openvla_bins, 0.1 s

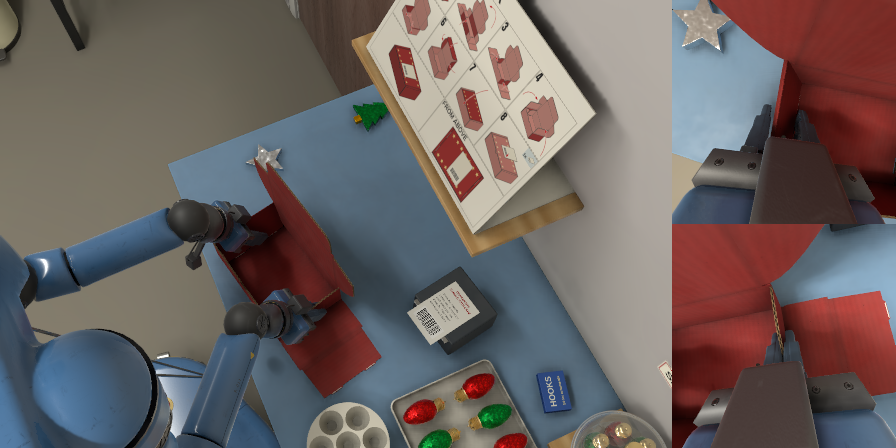R -40 173 1530, 52 0 85, 57 74 -35, 6. L -169 13 1595, 43 9 90, 59 73 -35, 36. Base. Camera 1479, -3 -43 -90

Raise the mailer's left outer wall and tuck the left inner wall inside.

128 128 128 128 128 128 0 127 126 128 137 131 128 41 128 128 128
